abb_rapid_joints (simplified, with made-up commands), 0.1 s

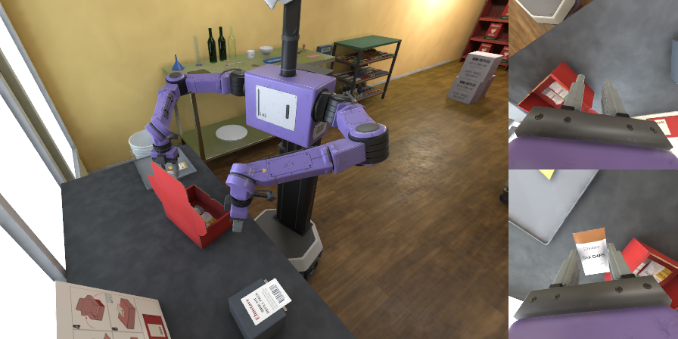R joints 91 57 79 102 -63 -96 38, 506 -263 109, 0 0 -100, -58 81 0, 48. L joints 103 42 67 93 -50 -81 16, 538 164 137, -1 -18 -98, 79 60 -12, 32. Torso joints 765. Base. Camera 908 563 763, -60 -52 -61, -65 76 -2
T_ROB_R: MoveAbsJ [90.8,57.2,79.2,101.9,-62.7,-95.9,38.2], v10, fine, tool0;
T_ROB_R: g_MoveTo 47.6;
T_ROB_L: MoveAbsJ [102.8,42.5,67.3,93.0,-49.8,-81.4,16.3], v10, fine, tool0;
T_ROB_L: g_MoveTo 32.0;
Set_torso [764.5];
Set_base [0.0,0.0,0.0];

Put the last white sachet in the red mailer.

T_ROB_R: MoveAbsJ [91.9,54.6,78.9,101.6,-62.2,-95.6,43.7], v150, fine, tool0;
T_ROB_R: g_MoveTo 46.6;
T_ROB_L: MoveAbsJ [102.7,42.5,67.4,93.0,-49.8,-81.4,16.2], v10, fine, tool0;
